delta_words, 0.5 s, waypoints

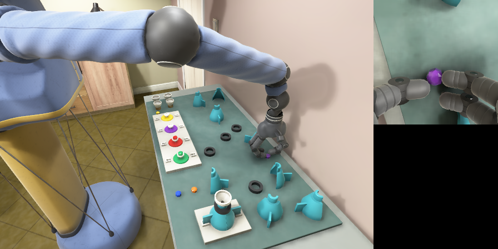R 301 648 674, 0 100 0, -100 0 -3, 12, tips 0 -19 159, 15 17 160, -15 16 160. Base. Camera 668, -3 58 82, 100 6 0

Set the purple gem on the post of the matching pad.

R near 1 tipaway 0 close 12t500502498i500495498m500496498 B500500500
